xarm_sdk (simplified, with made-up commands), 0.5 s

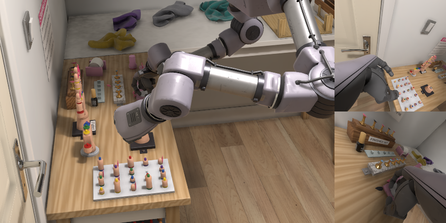R 257 -392 15, -1 0 -100, 32 -95 0, 11, tips 16 28 108, 22 65 110, 5 43 74, -11 40 66, -27 38 59. L 440 312 310, -29 -67 -69, -96 25 16, 24, tips 15 -20 125, 23 -73 125, 5 -43 74, -11 -40 66, -27 -38 59. Base. Camera 675 1431 949, -24 -85 -47, -96 29 -5
right.set_servo_cartesian([256.7, -391.5, 15.4, 180.0, 0.4, 18.8])
right.set_gripper_position(96)
right.move_thumb(15.5, 28.2, 108.4)
right.move_index(22.5, 64.5, 109.5)
right.move_middle(5.0, 43.5, 74.4)
right.move_ring(-11.3, 40.3, 66.2)
right.move_little(-27.1, 37.6, 59.5)
left.set_servo_cartesian([440.3, 311.8, 309.9, 167.2, -45.2, -95.4])
left.set_gripper_position(208)
left.move_thumb(14.8, -19.6, 124.8)
left.move_index(22.8, -72.7, 125.2)
left.move_middle(5.0, -43.4, 74.4)
left.move_ring(-11.3, -40.4, 66.0)
left.move_little(-27.1, -38.0, 59.5)
base.move(0.0, 0.0, 0.0)

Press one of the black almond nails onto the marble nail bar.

right.set_servo_cartesian([279.9, -391.2, -4.3, 180.1, 0.3, 34.8])
right.set_gripper_position(64)
right.move_thumb(15.5, 32.2, 108.4)
right.move_index(22.5, 61.1, 109.5)
right.move_middle(5.0, 43.5, 75.0)
right.move_ring(-11.3, 40.3, 66.5)
right.move_little(-27.3, 37.3, 59.0)
left.set_servo_cartesian([440.4, 311.7, 310.0, 167.2, -45.2, -95.4])
left.set_gripper_position(207)
left.move_thumb(14.5, -19.4, 124.4)
left.move_index(22.6, -72.7, 125.2)
left.move_middle(5.0, -43.4, 73.8)
left.move_ring(-11.3, -40.2, 65.6)
left.move_little(-26.9, -38.0, 59.5)
base.move(0.1, 0.0, 0.0)
